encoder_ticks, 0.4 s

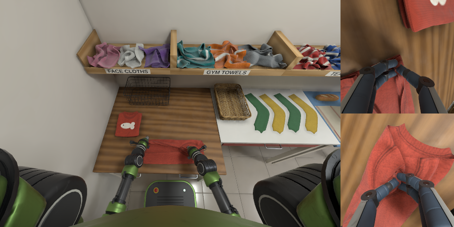R joints -16 -34 113 23 -24 139, 353 -141 804, 34 -1 -94, -76 -59 -27, 0, tips 0 -4 145, 12 7 146, -12 8 146. L joints -9 -28 104 27 -10 142, 425 168 796, 48 -1 -88, 83 -33 45, 0, tips 0 6 145, 12 -8 145, -12 -7 145. Torso joints 687. Base. Head 0 57. Camera 100 0 1680, 54 0 -84, 0 -100 0
1870,1658,3334,2307,1775,3630,0,0,-4,145,12,7,146,-12,8,146,1947,1732,3229,2355,1938,3666,0,0,6,145,12,-8,145,-12,-7,145,687,0,0,2048,2048,2699

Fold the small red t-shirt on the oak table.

1870,1659,3333,2307,1775,3630,34,0,-25,145,12,24,146,-12,23,146,1947,1732,3229,2355,1938,3666,34,0,25,146,12,-24,147,-12,-24,147,687,0,0,2048,2048,2699
